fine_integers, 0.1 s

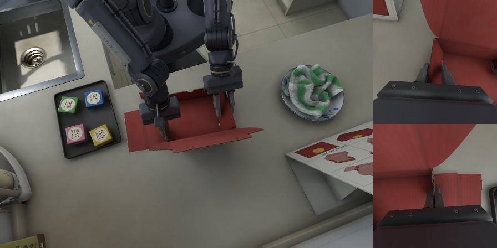R 422 -349 17, 30 -14 -94, -43 -90 0, 2. L 493 -160 34, 62 -33 -71, -40 -91 6, 33. Base. Camera 658 -453 748, -27 22 -94, 63 78 0
42195,-34881,1727,29525,-6661,4985,214,49325,-15965,3377,26727,-5277,10689,3262,0,0,0

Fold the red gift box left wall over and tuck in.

42222,-34773,598,29750,-6334,4688,3,49536,-15986,3049,26753,-5254,10568,3315,-9,-3,1
